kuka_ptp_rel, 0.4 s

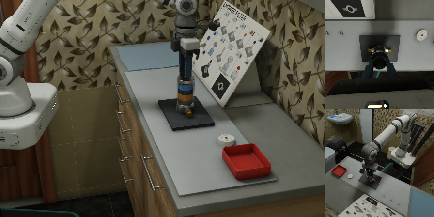R joints 0 31 81 0 68 -24, 656 -1 1023, 0 0 -100, 40 -92 0, 34. Torso joints 459. Base. Camera 705 -1374 1604, -8 88 -46, 100 9 0

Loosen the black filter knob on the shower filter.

PTP_REL {A1 -0.04, A2 0.20, A3 -0.37, A4 0.00, A5 0.39, A6 -47.09}
GRIP(23.6)
